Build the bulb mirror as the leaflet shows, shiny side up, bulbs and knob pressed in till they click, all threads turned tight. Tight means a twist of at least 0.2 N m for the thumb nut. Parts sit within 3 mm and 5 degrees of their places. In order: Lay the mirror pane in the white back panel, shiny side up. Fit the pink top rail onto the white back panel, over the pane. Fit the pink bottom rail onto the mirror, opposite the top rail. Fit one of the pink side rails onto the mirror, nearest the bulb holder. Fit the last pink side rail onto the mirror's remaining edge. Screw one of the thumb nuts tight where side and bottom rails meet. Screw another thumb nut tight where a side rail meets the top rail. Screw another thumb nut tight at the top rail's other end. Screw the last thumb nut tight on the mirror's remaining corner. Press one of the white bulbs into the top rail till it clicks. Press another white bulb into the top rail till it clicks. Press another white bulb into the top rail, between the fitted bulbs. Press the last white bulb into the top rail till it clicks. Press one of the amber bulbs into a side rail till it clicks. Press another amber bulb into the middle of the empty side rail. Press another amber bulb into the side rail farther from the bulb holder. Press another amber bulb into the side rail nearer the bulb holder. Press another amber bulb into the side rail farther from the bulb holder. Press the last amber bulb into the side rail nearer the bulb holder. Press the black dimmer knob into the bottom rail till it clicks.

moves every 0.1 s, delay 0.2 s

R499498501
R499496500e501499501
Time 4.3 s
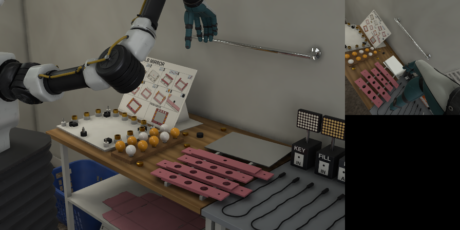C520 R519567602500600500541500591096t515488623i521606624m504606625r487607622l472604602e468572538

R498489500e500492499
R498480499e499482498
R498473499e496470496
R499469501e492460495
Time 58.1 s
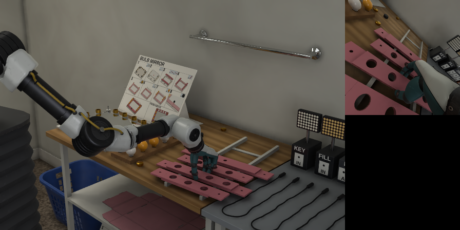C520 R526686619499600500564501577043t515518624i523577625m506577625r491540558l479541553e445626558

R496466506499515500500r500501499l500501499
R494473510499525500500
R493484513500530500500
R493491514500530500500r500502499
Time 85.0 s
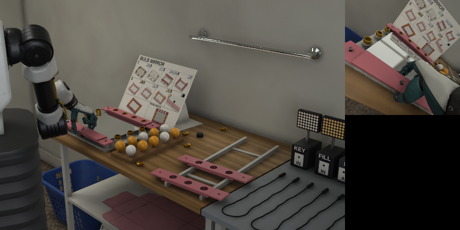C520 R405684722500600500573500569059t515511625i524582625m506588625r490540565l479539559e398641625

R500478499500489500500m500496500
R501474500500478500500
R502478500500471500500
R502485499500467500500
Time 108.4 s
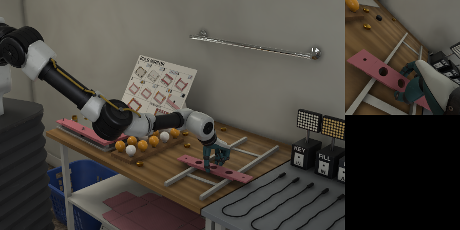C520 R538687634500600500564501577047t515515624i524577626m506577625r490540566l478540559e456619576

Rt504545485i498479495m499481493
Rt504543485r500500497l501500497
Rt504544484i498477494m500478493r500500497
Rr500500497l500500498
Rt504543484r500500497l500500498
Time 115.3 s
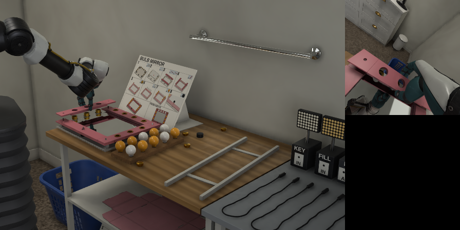C520 R401676773500600500432500573043t514518624i523576625m506576625r490543556l478542551e416618678

hold
R500498498
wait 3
R497501497500499500500
R496505496
R496507496
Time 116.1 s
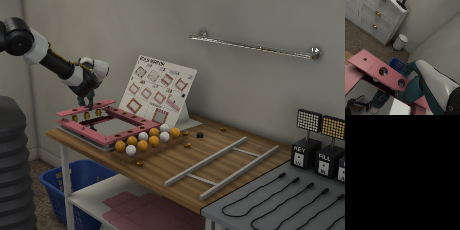C520 R401676773500600500432500573043t514518624i523576625m506576625r490543556l478542551e416618677

R498506498
R499503499
R499501500
R499500499
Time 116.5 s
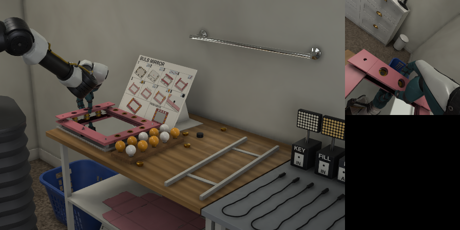C520 R400680773500600500431500573043t514518624i523576625m506576625r490543556l478542551e415620677

R499500497
R500499497
R501499498
R501500499
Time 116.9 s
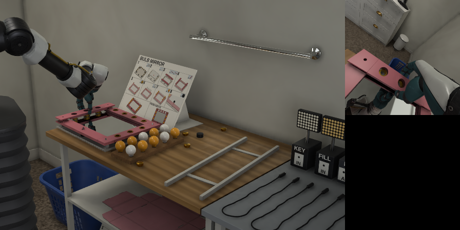C520 R400680773500600500431500573043t514518624i523576625m506576625r490543556l478542551e414620677

R500501500
R499502500t503543484
R499503500
R498504499
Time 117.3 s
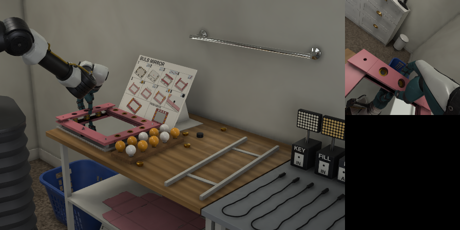C520 R400680773500600500431499573043t514517624i523576625m506576625r490543556l478542551e414620678

R498504498
R499505498t503544483i498478495m500480493
R499506499
R499508499
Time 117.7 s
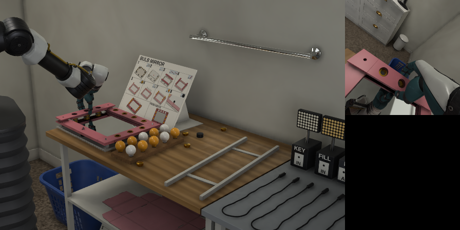C520 R400681773500600501431499573043t514517624i523575625m505575625r490543556l478542551e414620678

R499509498
hold
hold
R499505498
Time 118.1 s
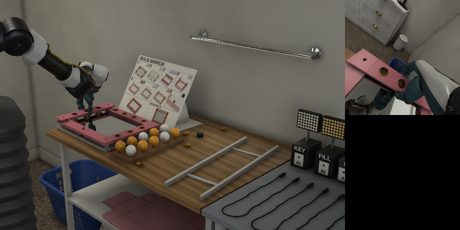C520 R400681773499600502432498573043t514516624i523575625m506575624r490543556l478542551e413620678

R499502499t504545483i499479495m500481495
R499499499
R498497499
R497498499
hold
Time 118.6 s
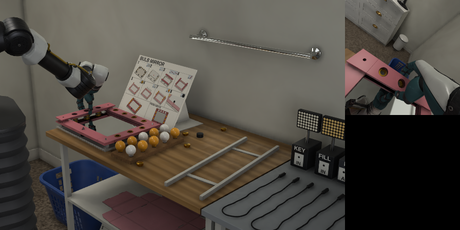C520 R400681773499600501432499573043t514517624i524575625m507576624r490543556l478542551e414620678

R497499499
R497499498
R498500498
R499500498
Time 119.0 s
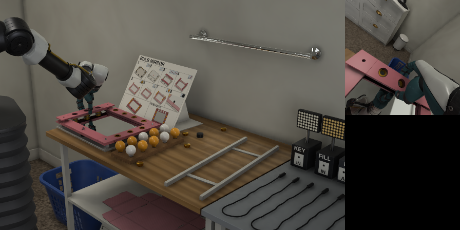C520 R400681773500600500432500573043t513517624i525575625m507576625r490543556l478542551e414620678

Rt506544484
hold
R499501499
R499501500
hold
R498501499
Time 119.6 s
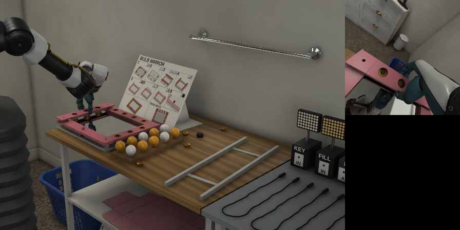C520 R400681773500600501432499573043t514517624i525575625m507576625r490543556l478542551e414620678

R498504499
R498506499t506545483
R498508498
R498510498
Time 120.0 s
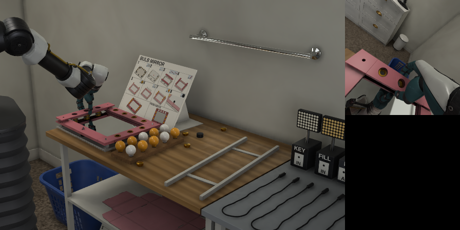C520 R400681773500600501431499573043t514517624i525575625m507575625r490543556l478542551e413620678

R498511498
Rt505544484i497478494m498479493
hold
hold
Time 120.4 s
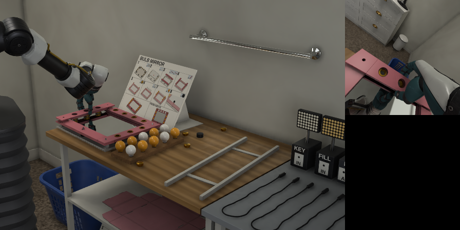C520 R400681773500600502431498573043t514517624i525575625m507575624r490543556l478542551e413620678

R499509498
R499507498
R499504499498501499500
R499501499
R499498499499502499500
R499497499
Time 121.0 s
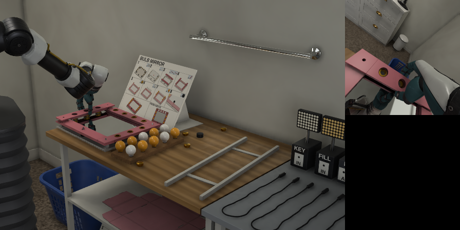C520 R400681773500600501432499573043t514516624i524574625m506575624r490543556l478542551e413620678

R499498500
R498499500500501500500
R498498498
hold
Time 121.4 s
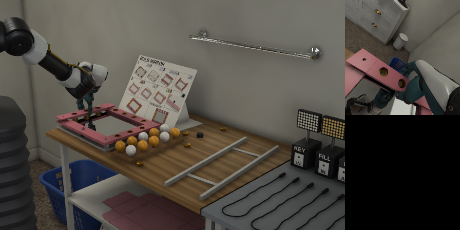C520 R400681773500600500433500574043t514516624i524575625m506575624r490543556l478542551e413620678

R500497497
R501498497
hold
R501499499
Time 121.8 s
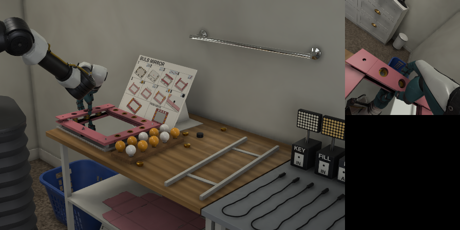C520 R400681773500600500433500574043t513517624i524575625m506575625r490543556l478542551e413621677

hold
R500499500
R499498499
R498499499
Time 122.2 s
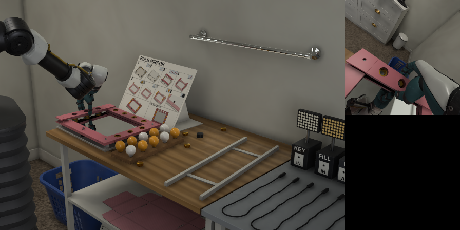C520 R400682773500600500433500574043t514517624i524575625m506575625r490543556l478542551e413620678

R498501498
R499503498
R500504498
R500503498
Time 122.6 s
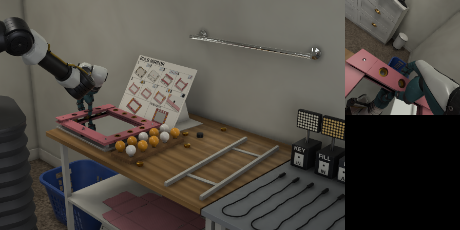C520 R400682773500600500433500574043t514517624i524575625m506575625r490543556l478542551e412621678

hold
hold
Rt504534490i498483496m500484495
Rt501512498i499494499m500494499
Rt500499500i500501500m500501500
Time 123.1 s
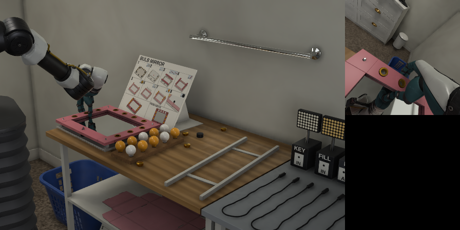C520 R400684773500600500433500574044t514516624i524575625m506575625r490543556l478542551e412621678

Rt500497500i500503500m500503500
Rt500495500i500505500m500505500
Rt501492500i500508500m500508500r500498504l501498502
Rr500499503l500499503
Rt502495500i500502500m500501500r500498507l501498506
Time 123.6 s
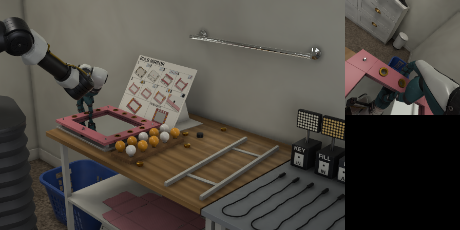C520 R400684773500600500433500574051t514513624i524579625m506580625r490543556l478542551e412621678

Rr500499504l500499505
Rt501500500i500498500l500499502
Rt501501500r500500502l500500502
Rt501502500r500500502
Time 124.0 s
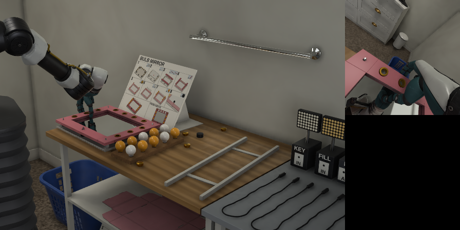C520 R400684773500600500433500574060t515507624i524583625m506583625r490540562l478539557e412621678

Rt501503500
Rt501504501r500500502l500500502
Rr500500502
Rt500503501
R498499499t500503500
Rt500504500
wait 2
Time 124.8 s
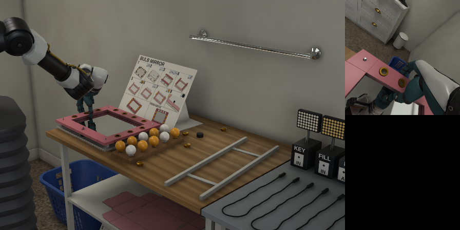C520 R400684773500600500433500574057t516510625i524583625m506582625r490540566l478539560e412621678

R499494499t500507499i500495500m500495500
R499487498t500510499
R500474492500506500500t500504500i500495500
R498467483500512500500t500497500i500495500m500495500
R497473471500519500500i500495500
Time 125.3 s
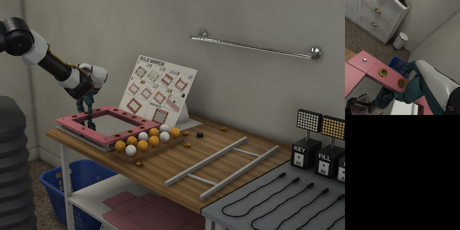C520 R400682773500600500433500574048t515516624i524579625m506579625r490540566l478539560e413621678

R495485464500523500500t500508499i500497500l501500499
R494495461500526500500t501527494i499491498m500491497r500500498l501500498
R493498461500527500500t500505500i500499500m500499500r500500501l501500500
R493499461500527501500t500506499i500495499m500495499r500500499l500500499
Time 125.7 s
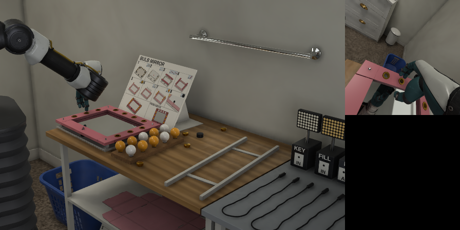C520 R399673764501600500452501588044t515515624i524574625m506574625r490540566l478539560e428619665

R494498464500526501500t499488503i500504501m500504502r500500501l500500501
R495498468500523500500i500503501
R496499477500517500500m500503501
R497499485499510500500
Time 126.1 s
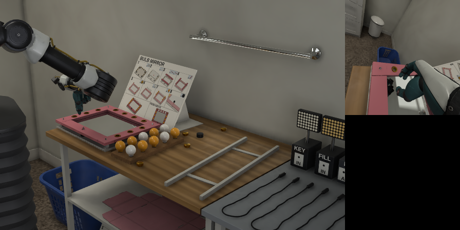C520 R397672747500600500491500600031t515525624i523571625m506571625r490540565l479539559e438616650

R498499493499505500500
hold
hold
hold
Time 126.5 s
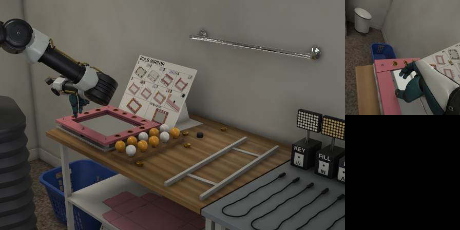C520 R396672741500600500504500600037t515521624i523573626m506573625r490540566l479539559e438617648

R499499500
hold
B500500494
B499501483
B498502471
B497502459
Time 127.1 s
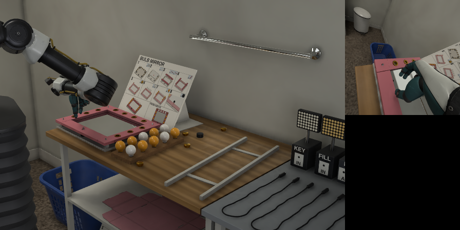C520 R397673741500600500504500600037t515521625i523573626m506573625r490540566l479539559e438618647

B497503449
B497503440
B496504432
B496504427
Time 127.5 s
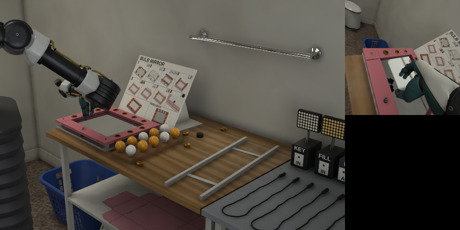C520 R414673730500600500518500598037t515521625i523573626m506573625r490540566l479539559e443618629

B495504422
B495504419
B495505419
B496505420
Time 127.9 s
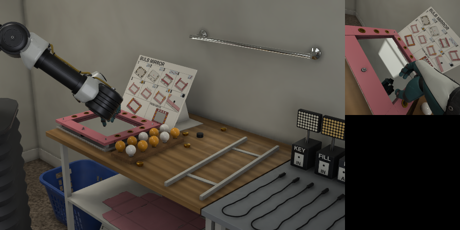C520 R439673708500600500539500592037t515521625i523573626m506573625r490540566l479539559e445618602

B496504424
B496504429
B496504435
B496503443
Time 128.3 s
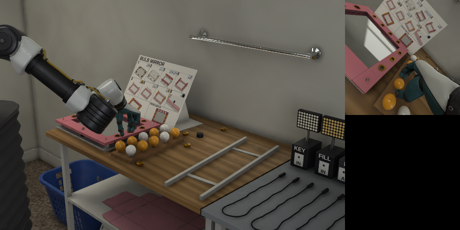C520 R458672682500600500557500582037t515521625i523573626m506573625r490540566l479539559e443618581

B497502452
B498502463
B499502474
B499501486
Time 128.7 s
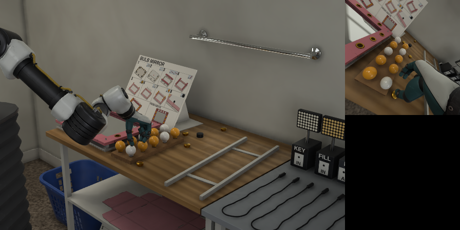C520 R470672656500600500571500571037t515521625i523573626m506573625r490540566l479539559e436618559

hold
hold
hold
R498506504500499500500 B500500500
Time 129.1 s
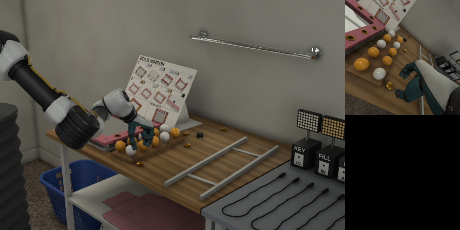C520 R472672651500600500573500568037t515521625i523573626m506573625r490540566l479539559e435618556

R496512507
R496510506
hold
hold
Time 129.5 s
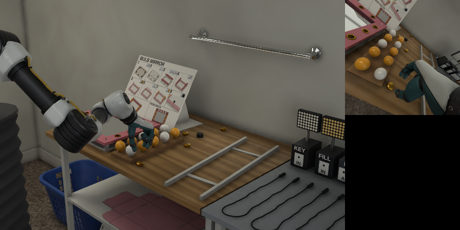C520 R471676653500600500573500568037t515521625i523573626m506573625r490540566l479539559e430624558

hold
hold
hold
R500499501
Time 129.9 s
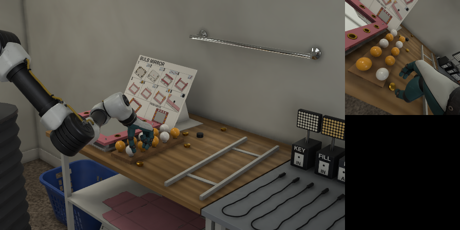C520 R471676653500600500573500569037t515521625i523573626m506573625r490540566l479539559e430624558

hold
hold
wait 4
R497512500
R496525499
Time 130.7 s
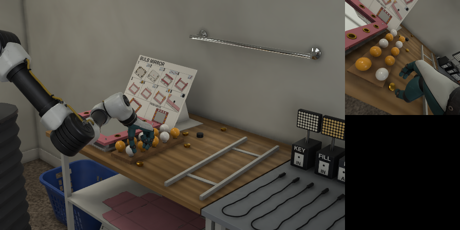C520 R471676653500600500573500569037t515521625i523573626m506573625r490540566l479539559e430624559

R495532499
R497526500
R498519501
R500513501
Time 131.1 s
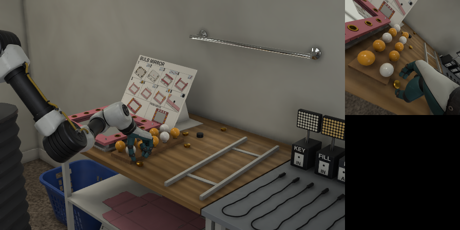C520 R470687653500600500573500569038t515520625i523573626m506573625r490540566l479539559e422632561

R499506501
hold
hold
R499499500
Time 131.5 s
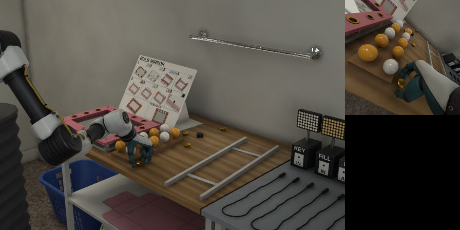C520 R470691653500600500573500569038t515521625i523573626m506573625r490540566l479539559e420634562

hold
Rt500507500i500494500m500495500
hold
Ri500494500m500495500
Rt500505500i500494500m500495500
Rt500505500i500494500m500495500
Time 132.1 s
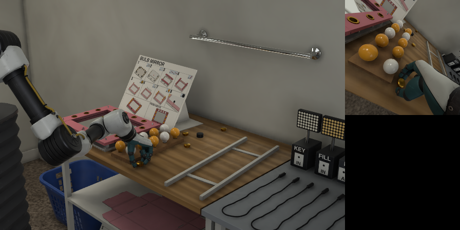C520 R470691653500600500573500569026t515527625i523568626m506568625r490540566l479539559e420634562

Ri500494500m500495500
Rt500500499m500501500
Rt501506498i500497499m500498499
Rt501511497i499496498m500496498r500500497l500500498
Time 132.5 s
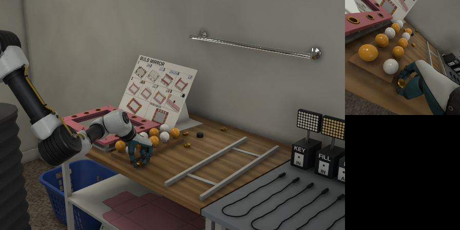C520 R470691653500600500573500569021t515528625i524563626m506565626r490540566l479539559e420634562

Rt501513497i499496498m500494498
Rt501509498m500495498l501500497
Rr500500497
Rl501501498
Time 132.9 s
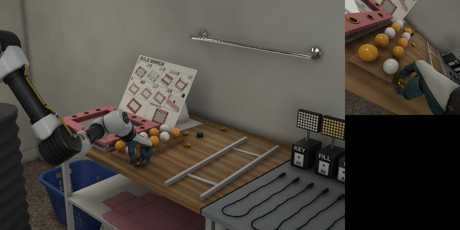C520 R470691653500600500573500569019t515530624i524562625m506566625r490540563l479539558e420634562

Rr500500497l500500498
hold
R499497501r500500497l500500498
R500492500
R500484500
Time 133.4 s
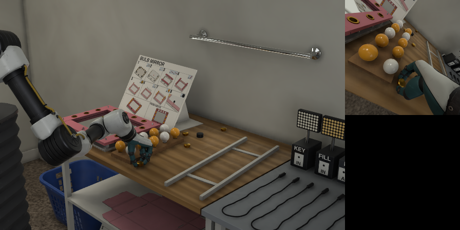C520 R470691653500600500573500569019t515530624i524562625m507565625r491540560l479540555e420634562

R500472500500499500500t500508498r499501498l500501498
R499462502500497500500
R498462505500487500500
R496469510500475500500
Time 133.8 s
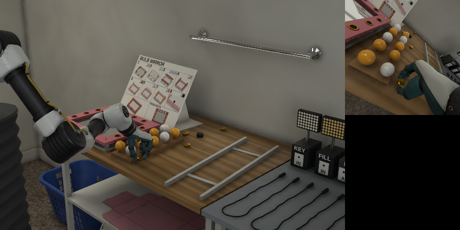C520 R470684653500600500572500569019t515530624i524562625m507565625r490541558l479541553e423631560

R495479513500468500500t500509498r500502499l500501499
R495487514500466500500t500510497i499495499m499494498
R496493515500466501500t500512497
R497496515500466500500i499494499m500493498
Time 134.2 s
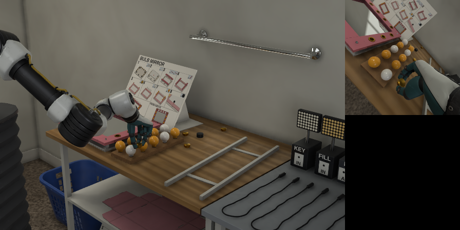C520 R469673656500600500545500589019t515530624i524562625m507565625r490542556l478542551e437616557

R497497514500466500500t501512497i499494498
R496498513500466500500
R496498514501465501500
R495498514501466501500
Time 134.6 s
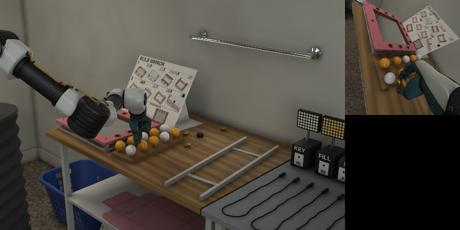C520 R468672662501600499494501600018t515530624i523562625m507565625r490543556l478542551e442613565

R495497515500466500500
R495498514500466499500
R495498513500469500500
R496498510500473500500
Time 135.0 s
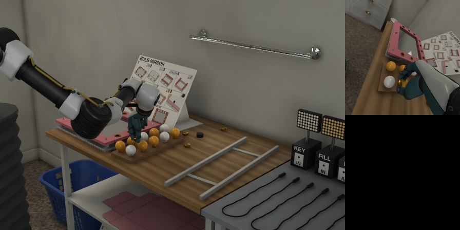C520 R467672667500600500454500589018t515530624i523562625m507565625r490543556l478542551e441618576

R497497507500481500500
R498498504500488500500
R499498501500494500500
hold
